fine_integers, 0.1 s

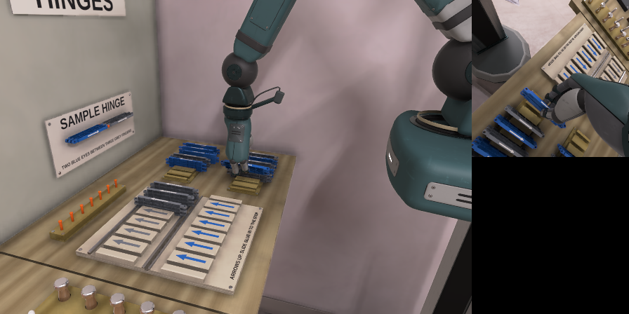R 457 -12 78, 8 -60 -80, -11 79 -60, 4, tips 15 36 125, 24 56 125, 6 55 126. Base. Camera 215 647 414, 34 -85 -41, -92 -39 4
45651,-1225,7799,-1987,29289,-9796,391,1502,3649,12462,2395,5567,12527,587,5514,12573,0,0,0

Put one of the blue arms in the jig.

45298,3695,8738,-2083,29281,-9796,0,1525,4185,12326,2370,5297,12432,632,5203,12459,13,0,2
